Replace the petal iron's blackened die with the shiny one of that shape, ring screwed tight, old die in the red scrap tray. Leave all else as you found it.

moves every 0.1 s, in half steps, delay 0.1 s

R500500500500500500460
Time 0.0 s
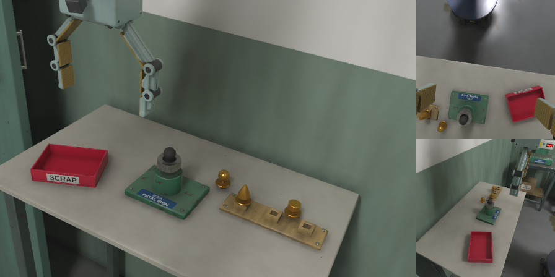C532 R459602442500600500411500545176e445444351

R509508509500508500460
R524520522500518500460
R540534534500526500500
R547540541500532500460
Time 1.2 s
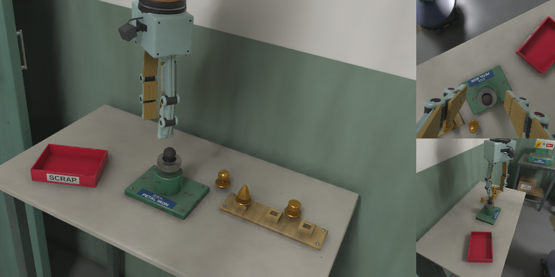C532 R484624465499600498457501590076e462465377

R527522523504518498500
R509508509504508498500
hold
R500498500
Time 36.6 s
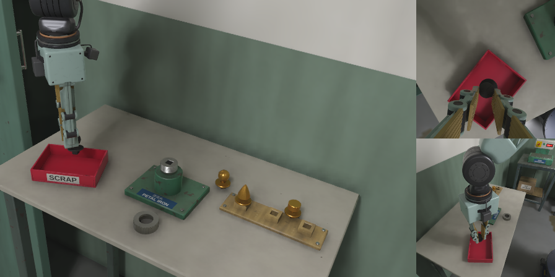C532 R425652487501600500545499411027e428487401

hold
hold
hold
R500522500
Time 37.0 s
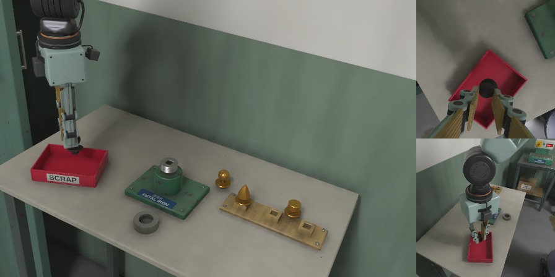C532 R426652487500600500545500411027e429487401

R500546500
R500562502
R500556500
R500540500
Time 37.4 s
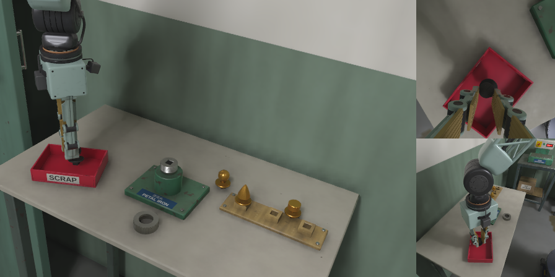C532 R426663488500600499545499411027e429494406

R500524498
R502506500498500500500
hold
R500498500
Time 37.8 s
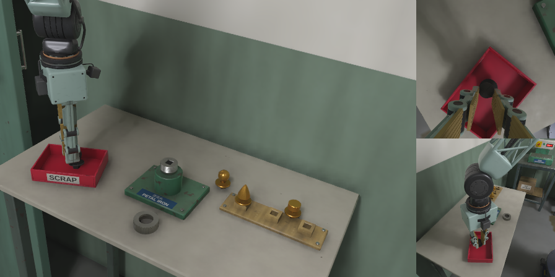C532 R426664488500600499545499411027e429494406

hold
hold
R500500500500500500521
hold
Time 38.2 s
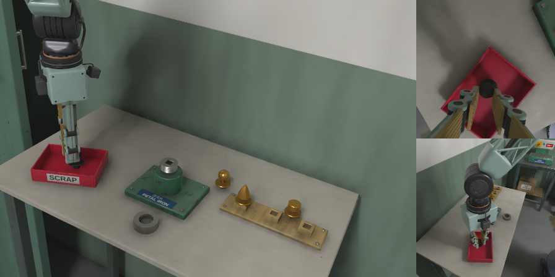C532 R426664488500600500545500411028e429494406

hold
hold
hold
hold
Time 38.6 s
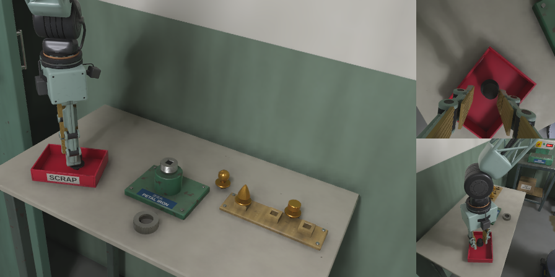C532 R426664488500600500545500411048e429494406

R500488500
R500464500
R500440500500504500500
R500428500500508500500
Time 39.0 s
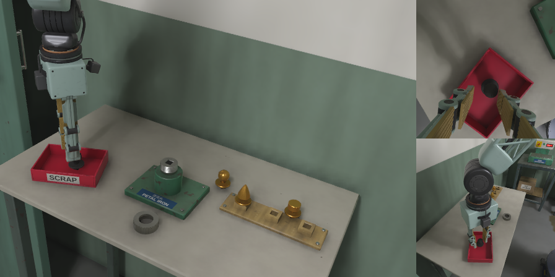C532 R426655488500600500543500410048e429490403

R508430499500512500500
R528446497498514500500
R554466496498514500500
R582482493498516500500
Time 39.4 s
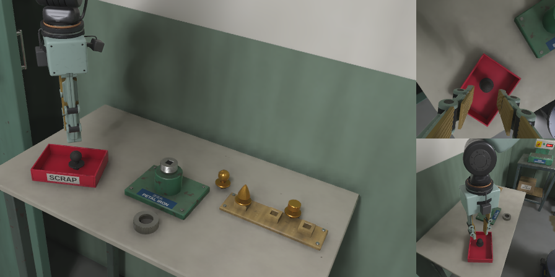C532 R434644487500600500534500406048e432483398

R598488492500518500500
R606494491500520500500
R604500491500520500500
R604502491500520498500
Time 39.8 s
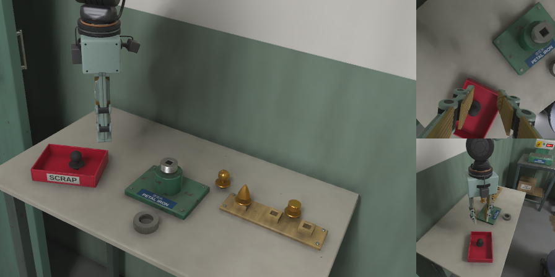C532 R453643485499600500521500402048e446481396

R604500491500518498500
R606500493500518498500
R606500493500520498500
R604500491500520498500
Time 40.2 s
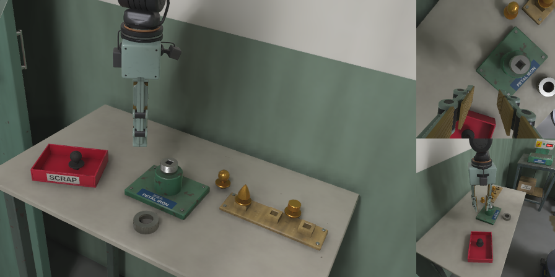C532 R476643483499600500507500400048e459482395

R602502491500518498500
R604508491500518496500
R604516491500520496500
R602522491500520498500
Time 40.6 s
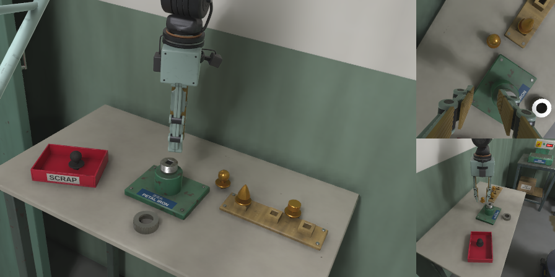C532 R501645481499600500491500400048e472485394

R598530492500520498500
R594538494502518498500
R584538493502516496500
R566534495502514496500
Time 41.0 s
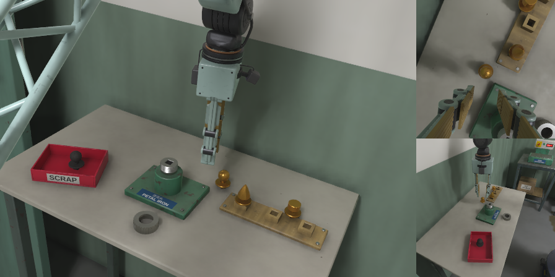C532 R518652480499600500479499402048e485493395

R540522498502508496500
hold
R502500500
R498498500500500498500
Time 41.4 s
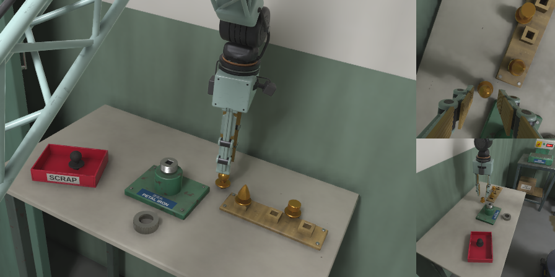C532 R523655479500600500476500403048e488495396

hold
hold
R498518502500494500500
R500536502500488500500
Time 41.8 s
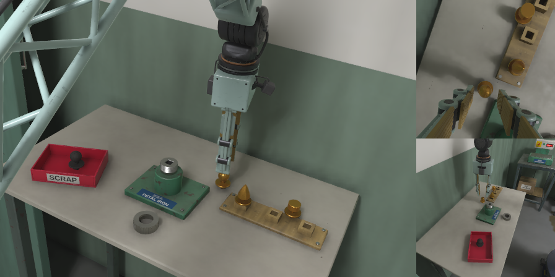C532 R523656479500600500477500403048e488496396

R500550502500488500500
R500548500
R500538502
R500526500
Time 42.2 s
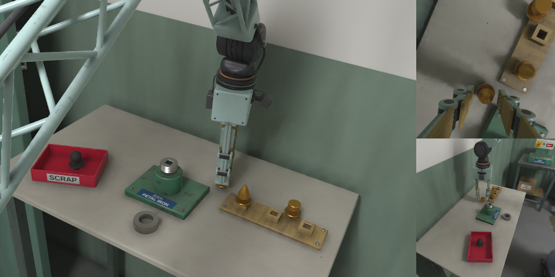C532 R523666480500600500482500402048e489502400

R500512500
R500504500
R500500500500498500500
hold
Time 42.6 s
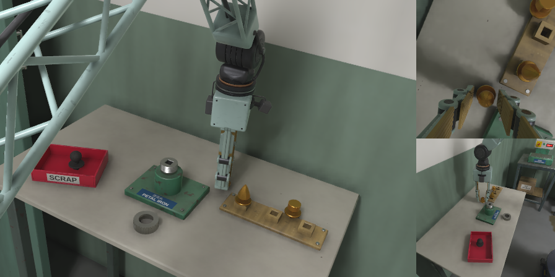C532 R523667480500600500483500401048e489503400

R500500500
R500500500500500500460
R500500500500500500460
R500500500500500500460
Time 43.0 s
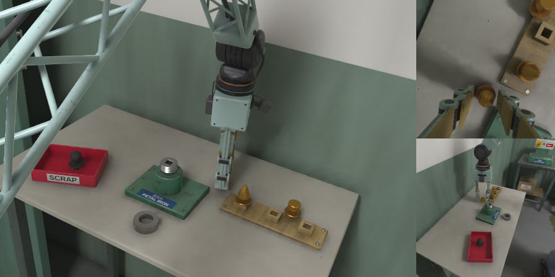C532 R523668480500600500483500401035e489503400

R500500500500500500465
hold
hold
R500496500
R500480500
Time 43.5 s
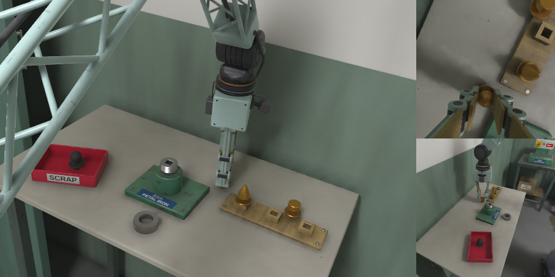C532 R523667480500600500483500401027e489503400

R500458500
R500432500
R498414498
R490410497
